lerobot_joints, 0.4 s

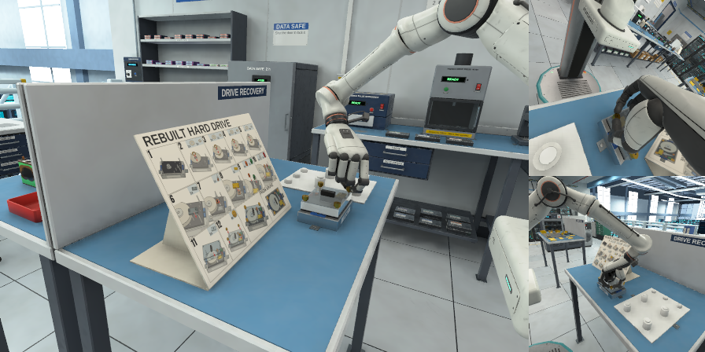R joints 30 46 79 -23 113 161, 515 -218 54, -2 3 -100, -62 78 4, 3, tips 23 49 154, 29 83 157, 9 64 89, -15 61 79, -32 60 72. Torso joints 590. Base. Camera 341 658 369, 43 -85 -31, -88 -47 4
{"j1.pos": 29.6, "j2.pos": 46.0, "j3.pos": 78.6, "j4.pos": -23.1, "j5.pos": 112.7, "j6.pos": 160.7, "grip.pos": 2, "thumb_x.pos": 23.0, "thumb_y.pos": 49.2, "thumb_z.pos": 154.3, "index_x.pos": 28.8, "index_y.pos": 83.4, "index_z.pos": 157.0, "middle_x.pos": 9.5, "middle_y.pos": 63.6, "middle_z.pos": 89.3, "ring_x.pos": -14.6, "ring_y.pos": 61.1, "ring_z.pos": 79.4, "little_x.pos": -31.6, "little_y.pos": 59.7, "little_z.pos": 72.0, "t1.pos": 590.2, "forward.pos": 0.0, "left.pos": 0.0, "turn_left.pos": 0.0}

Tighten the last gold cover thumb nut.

{"j1.pos": 21.2, "j2.pos": 45.3, "j3.pos": 79.8, "j4.pos": -42.4, "j5.pos": 114.3, "j6.pos": 136.2, "grip.pos": 6, "thumb_x.pos": 22.8, "thumb_y.pos": 45.9, "thumb_z.pos": 154.3, "index_x.pos": 28.8, "index_y.pos": 87.1, "index_z.pos": 156.8, "middle_x.pos": 9.5, "middle_y.pos": 63.7, "middle_z.pos": 89.2, "ring_x.pos": -14.9, "ring_y.pos": 61.6, "ring_z.pos": 79.0, "little_x.pos": -31.0, "little_y.pos": 59.7, "little_z.pos": 72.2, "t1.pos": 590.3, "forward.pos": 0.0, "left.pos": 0.0, "turn_left.pos": 0.0}
